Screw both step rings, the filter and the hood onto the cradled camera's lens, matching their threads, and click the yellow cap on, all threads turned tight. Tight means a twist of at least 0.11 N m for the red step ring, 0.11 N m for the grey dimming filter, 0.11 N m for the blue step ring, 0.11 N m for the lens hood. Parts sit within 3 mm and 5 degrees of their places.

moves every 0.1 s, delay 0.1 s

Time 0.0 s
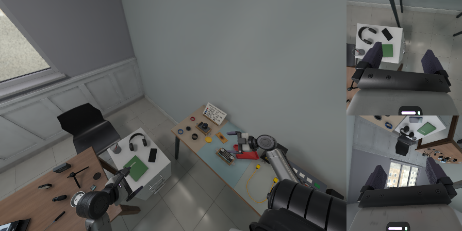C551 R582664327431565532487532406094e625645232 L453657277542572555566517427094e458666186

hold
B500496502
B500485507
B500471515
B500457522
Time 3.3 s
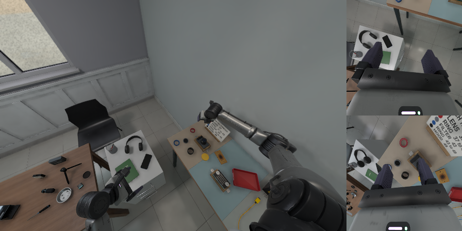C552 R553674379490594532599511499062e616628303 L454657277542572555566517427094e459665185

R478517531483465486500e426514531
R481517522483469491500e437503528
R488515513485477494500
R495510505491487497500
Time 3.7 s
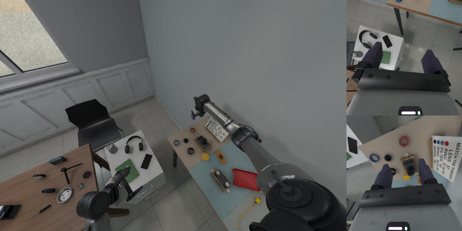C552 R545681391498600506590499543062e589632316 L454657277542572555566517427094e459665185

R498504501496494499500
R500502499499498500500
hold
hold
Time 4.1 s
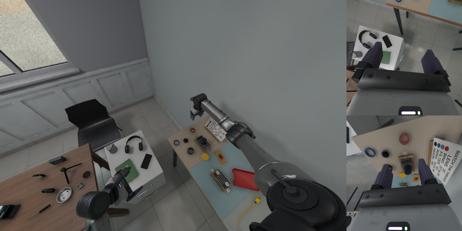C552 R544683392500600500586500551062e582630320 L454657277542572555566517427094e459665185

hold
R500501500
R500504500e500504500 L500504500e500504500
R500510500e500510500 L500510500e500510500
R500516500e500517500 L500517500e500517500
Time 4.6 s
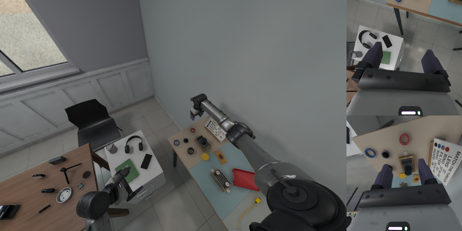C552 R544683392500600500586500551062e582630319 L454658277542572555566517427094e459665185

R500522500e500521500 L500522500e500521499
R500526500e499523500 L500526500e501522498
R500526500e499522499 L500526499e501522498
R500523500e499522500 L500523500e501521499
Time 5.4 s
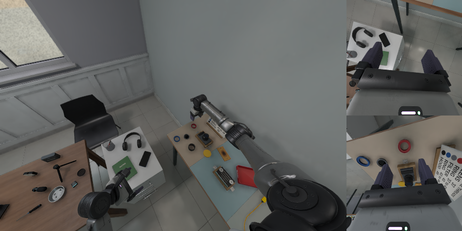C550 R542682395500600500586500550062e579627322 L451657280542572555566517427094e456662188

R500520500e501521500 L500520500e499521501
R500520500e501521500 L500520500e499521501
R500521500e500521500 L500521500e500521500
R500522500e500521500 L500521500e500521500
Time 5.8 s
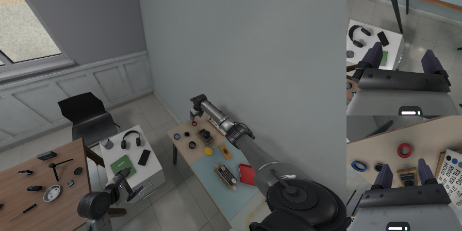C551 R545682394500600500587500550062e582627321 L454657280542572555565517426094e458663187

R500520500e500521500 L500520500e500521501
R500516500e502520501 L500516500e499520503
R500509500e502514501 L500509500e498515503
hold
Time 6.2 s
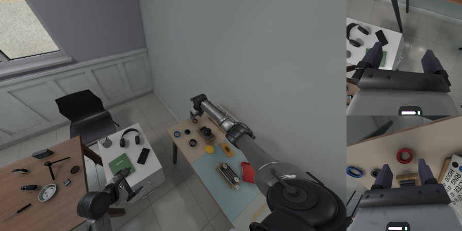C551 R547678395500600500587500550062e583624323 L455652281543572555565517426094e459659189

hold
hold
hold
L500501500
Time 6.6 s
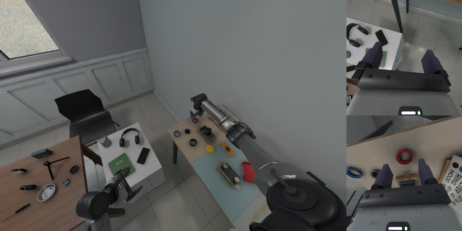C550 R544677394500600500587500550062e581625321 L452652280543572555565517426094e456660188

R500502500500500500497
R500504500
R500508500
R501514500
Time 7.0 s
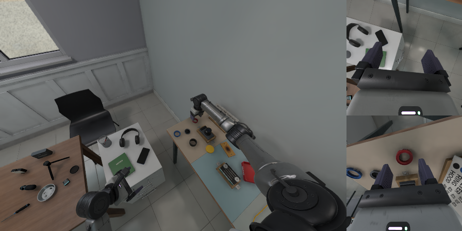C550 R544678394500600500587500550062e581625321 L452652280543572555565517426094e456660188

R501519500
R500521499500500500497
R500518500
R500513500500500500497
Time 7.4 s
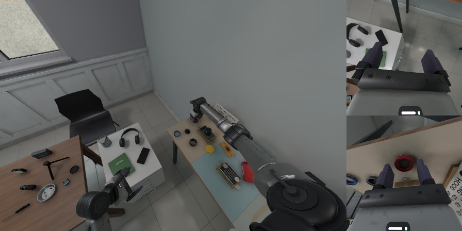C550 R544686393500600500587500550056e578627320 L452652280543572555565517426094e456660188

R500508500
R500504500
hold
hold
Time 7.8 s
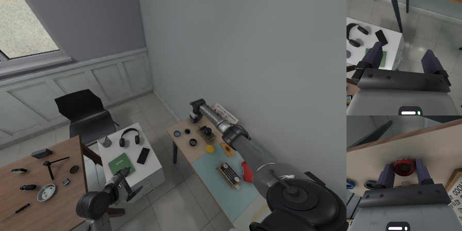C550 R544689394500600500587500550053e576627320 L452652280543572555565517426094e456660188

R500501500500500500497
hold
R500501500500500500497
hold
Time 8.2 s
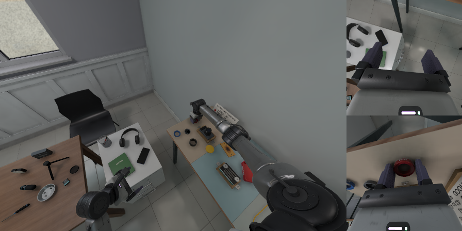C550 R544690394500600500587500550047e576627320 L452652280543572555565517426094e456660188

R500500500500500500497
hold
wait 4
R500496500
R500491500
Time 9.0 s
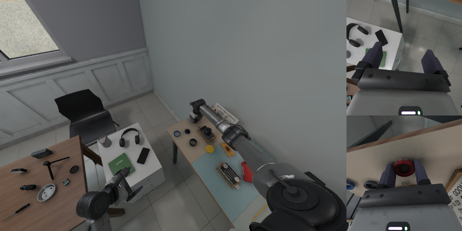C550 R544690394500600500587500550046e576627320 L452652280543572555565517426094e456660188

R501482499
R501474498500498500500
R503470496500489500500
R504470494500477500500
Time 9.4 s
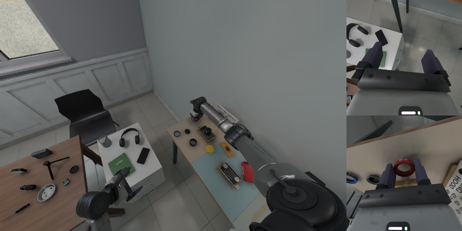C550 R544682393500600500586500551046e580626320 L452652280543572555565517426094e456660188

R505471490500463500500
R506473487500453500500
R509476484500448500500
R511478481500446500500
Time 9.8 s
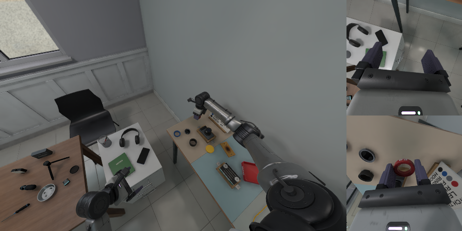C550 R546670389500600500551500586046e590622320 L452652280543572555565517426094e456660188

R512483478500446500500
R513487475499447500500
R514492474499447500500
R515495473500446500500
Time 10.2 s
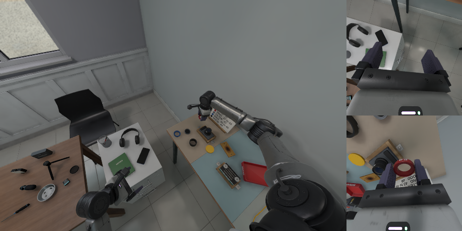C550 R551662380500600500475500597046e605614318 L452652280543572555565517426094e456660188

R515499472500446500500
R515503473500447500500
R514506475499447500500
R512508477499447500500
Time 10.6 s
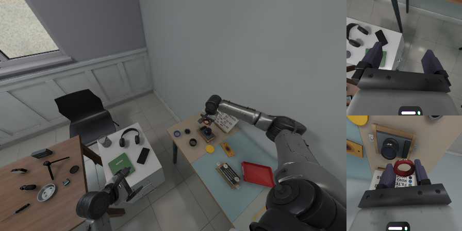C550 R557661368500600501413500549046e618603315 L452652280543572555565517426094e456660188

R508508483500450501500
R505507490500456501500
R503505495500471500500
R501502498500485500500
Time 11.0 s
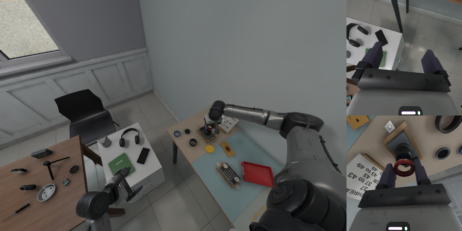C550 R561665361500600500402500479046e624594314 L452652280543572555565517426094e456660188

hold
R500500501500499500500
hold
hold
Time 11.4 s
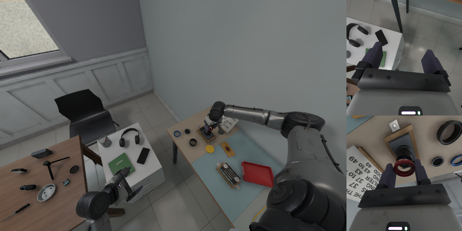C550 R562665360500600500406500466046e624594314 L452652280543572555565517426094e456660188

hold
R500504500500493500500
R500509500500487500500
R500513500500484500500
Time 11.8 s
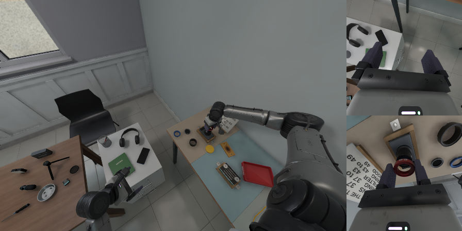C550 R562666360500600500409500460046e624594314 L452652280543572555565517426094e456660188

R500513500500485500500
R500509500500491500500
R500505501500501500500
R500502501500523500500
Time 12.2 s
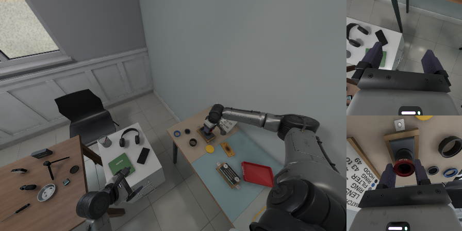C550 R561671360500600500416500445046e623597313 L452652280543572555565517426094e456660188

R500502500500544500500
R500502500500555500500
R500502500500557500500e500510495
R500502500500558500500
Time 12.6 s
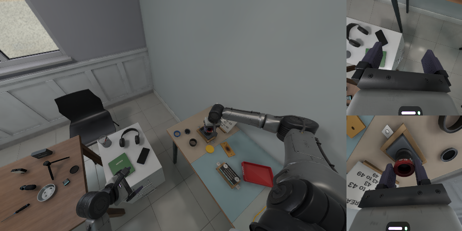C550 R562671360500600500400500504046e623599313 L452652280543572555565517426094e456660188

R500502500500558500500
R500502500500558500500
R500502500499558500500
R500502500499558500500
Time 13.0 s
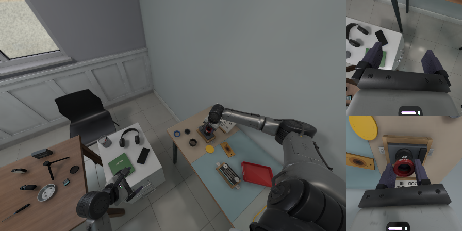C550 R562671360500600500437500577046e623603311 L452653280543572555565517426094e456660188

R500502500500558500500
R500502500500558500500e498517492
R500502500500558500500
R500501500500557500500
